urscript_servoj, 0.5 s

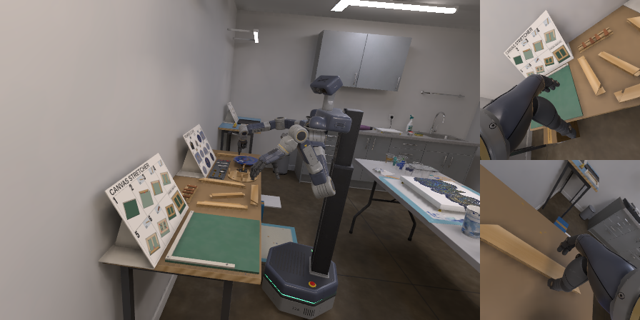R joints 31 83 -100 56 54 -87 108, 623 -344 47, 0 0 -100, 22 -97 0, 65, tips 15 7 124, 24 86 125, 7 87 125, -10 40 66, -22 39 59. L joints 104 57 -36 106 63 -107 -6, 274 549 218, 0 0 -100, -92 -38 0, 96, tips 15 12 123, 21 -106 124, 4 -106 125, -13 -107 122, -28 -104 102. Torso joints 582. Base. Camera 139 1613 626, 22 -93 -31, -96 -26 9
servoj([0.5462, 1.4498, -1.7520, 0.9806, 0.9387, -1.5241, 1.8783]) # right
rq_move(83) # right
set_thumb([0.015, 0.007, 0.124]) # right
set_index([0.024, 0.086, 0.125]) # right
set_middle([0.007, 0.087, 0.125]) # right
set_ring([-0.010, 0.040, 0.066]) # right
set_little([-0.022, 0.039, 0.059]) # right
servoj([1.8196, 1.0020, -0.6262, 1.8570, 1.0974, -1.8657, -0.1024]) # left
rq_move(0) # left
set_thumb([0.015, 0.012, 0.123]) # left
set_index([0.021, -0.106, 0.124]) # left
set_middle([0.004, -0.106, 0.125]) # left
set_ring([-0.013, -0.107, 0.122]) # left
set_little([-0.028, -0.104, 0.102]) # left
set_torso([0.582])
set_base([0.000, 0.000, 0.0000])

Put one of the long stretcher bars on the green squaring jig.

servoj([0.5299, 1.3944, -1.7638, 0.9477, 0.9047, -1.4932, 1.9039]) # right
rq_move(157) # right
set_thumb([0.015, 0.022, 0.124]) # right
set_index([0.024, 0.072, 0.125]) # right
set_middle([0.007, 0.072, 0.125]) # right
set_base([0.000, 0.000, 0.0002])
